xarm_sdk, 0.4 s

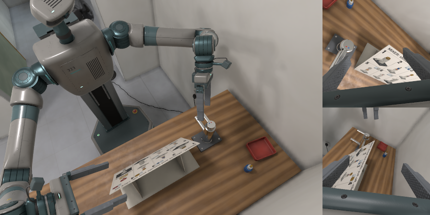R 693 -136 445, 12 88 -47, 96 2 28, 128. L 647 300 358, 46 -30 -83, 43 -74 51, 128. Base. Camera 905 -41 1078, -45 25 -86, 59 81 -8
right.set_servo_cartesian([693.4, -136.0, 445.0, 149.6, -57.0, 117.5])
right.set_gripper_position(850)
left.set_servo_cartesian([646.8, 299.8, 357.7, 148.5, -12.4, 37.8])
left.set_gripper_position(850)
base.move(0.0, 0.0, 0.0)

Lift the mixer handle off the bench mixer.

right.set_servo_cartesian([693.4, -136.1, 445.0, 149.4, -57.0, 117.6])
left.set_servo_cartesian([650.2, 337.5, 263.4, 176.3, -28.9, 13.3])
base.move(0.0, -0.1, 0.0)
